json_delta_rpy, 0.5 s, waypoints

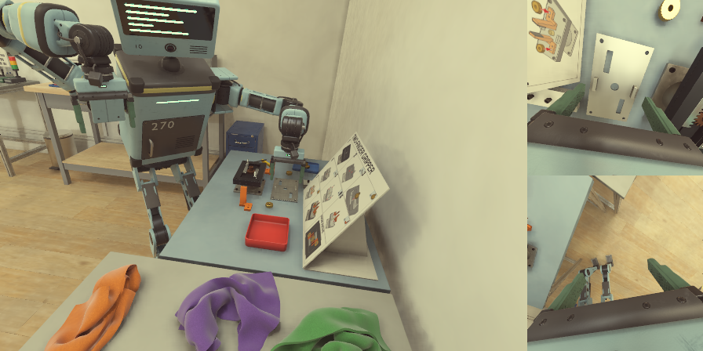R 408 -288 293, 0 0 -100, 0 -100 0, 110. L 546 269 52, 0 0 -100, -70 -72 0, 101. Base. Camera 1234 -396 531, -70 56 -45, 60 80 7

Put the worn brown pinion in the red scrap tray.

{"right": {"position": {"x": -0.1, "y": -0.1, "z": 0.1}}, "left": {"position": {"x": -47.3, "y": -56.4, "z": 72.4}, "rotation": {"roll": -0.1, "pitch": 0.2, "yaw": 0.0}, "grip": 0.59}}
